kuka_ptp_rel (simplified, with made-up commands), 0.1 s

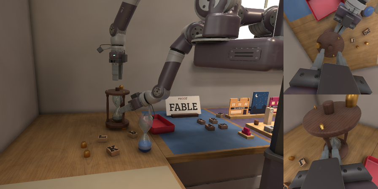R joints -56 88 15 58 41 -44 -14, 476 249 106, 79 36 -50, 41 -91 0, 12. L joints 8 45 20 76 0 39 -150, 525 257 261, 0 0 -100, -61 79 0, 42. Torso joints 902. Base. Camera -255 704 365, 77 -60 -21, -61 -79 3

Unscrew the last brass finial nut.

R: GRIP(0.0)
L: PTP_REL {A1 -1.58, A2 2.09, A3 -0.88, A4 -2.39, A5 -0.56, A6 1.03, A7 -4.93}
